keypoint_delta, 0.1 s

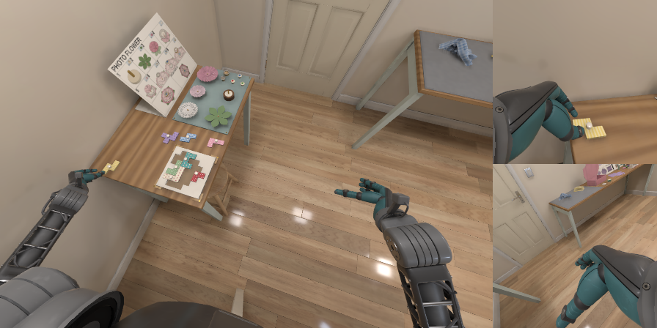R 322 529 146, -46 69 56, 89 30 35, 96, tips 15 -12 123, 21 106 124, 4 106 125, -13 107 122. L -650 731 270, 16 78 61, 97 0 -25, 12, tips 15 -28 125, 15 -65 126, 6 -44 74, -10 -40 66. Base. Camera 1575, 0 92 39, 100 0 0

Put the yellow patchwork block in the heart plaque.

R500499500501501501501501501 L479501499511500495503500501t500500500i500500500m500500500r500500499
